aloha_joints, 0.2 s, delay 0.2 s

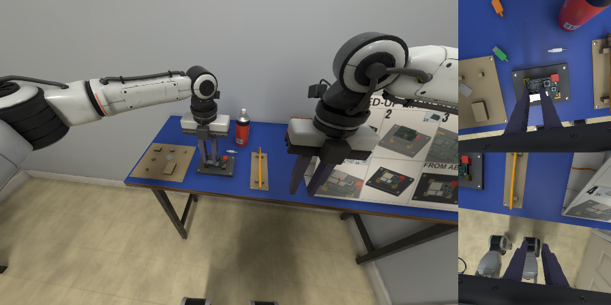R joints 103 44 -88 118 -73 96 -100, 360 -158 931, -8 1 -100, -9 -100 0, 30. L joints 93 19 -95 77 93 -87 -128, 524 81 846, 0 0 -100, -10 -100 0, 22. Torso joints 281. Base. Head 2 45. Camera 151 3 1253, 71 3 -71, 4 -100 0
[1.620, 0.336, -1.651, 1.352, 1.630, -1.520, -2.226, 0.17, 1.793, 0.769, -1.540, 2.054, -1.267, 1.672, -1.743, 0.23, 0.281, 0.000, 0.000, 0.000, 0.035, 0.786]

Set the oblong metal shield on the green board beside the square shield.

[1.616, 0.340, -1.651, 1.354, 1.628, -1.516, -2.228, 0.15, 1.793, 0.769, -1.540, 2.054, -1.267, 1.672, -1.743, 0.23, 0.281, 0.000, 0.000, 0.000, 0.035, 0.786]
